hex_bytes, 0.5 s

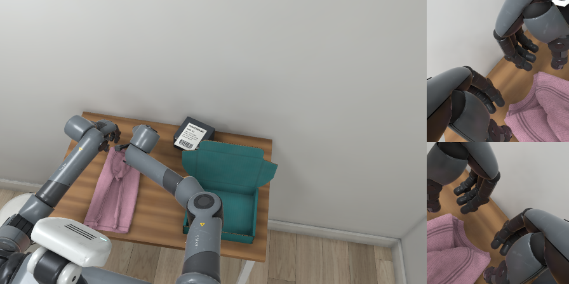R -166 1259 878, -1 100 0, -20 0 98, 29, tips 17 24 124, 26 69 125, 6 69 124, -15 70 121. L -276 1259 888, 0 100 -1, -42 -1 -91, 29, tips 16 -24 124, 26 -69 124, 6 -69 124, -15 -69 121. Base. Camera 1323, 6 81 59, 100 -8 0

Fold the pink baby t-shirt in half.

81C86392B8088027E3B458008008008008008008008008008008008008067BF9257FC80181CB26800800800800800800800800800800800800800800800
